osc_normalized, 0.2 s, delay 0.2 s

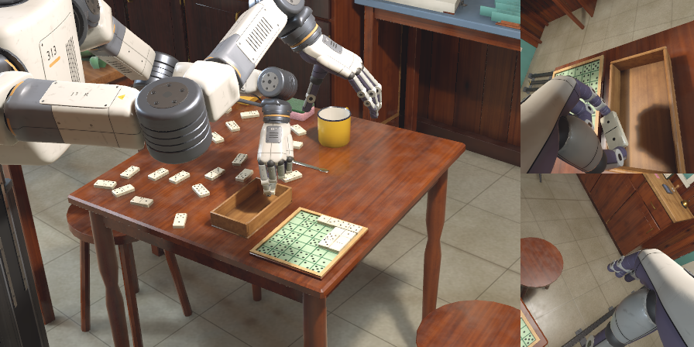R 625 17 375, 0 0 -100, 100 0 0, 96, tips 15 -12 123, 21 106 124, 4 106 125, -13 107 122, -28 104 102. L 456 257 70, 0 8 -100, -1 100 8, 29, tips 15 -16 124, 16 -76 125, 7 -44 63, -10 -42 56, -22 -42 51. Base. Camera 687 -1289 983, -14 86 -49, 99 13 -5

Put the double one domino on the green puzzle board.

[0.000, 0.000, 0.000, 0.000, 0.000, 0.000, -1.00, 0.000, 0.000, 0.000, 0.000, 0.000, 0.000, 0.000, 0.000, 0.000, 0.000, 0.000, 0.000, 0.000, 0.000, 0.000, 0.231, -0.197, -0.039, 0.023, -0.003, -0.222, 0.71, 0.000, 0.000, 0.000, 0.000, 0.000, 0.000, 0.000, 0.000, 0.000, 0.000, 0.000, 0.000, 0.000, 0.000, 0.000, 0.000, 0.000, 0.000]
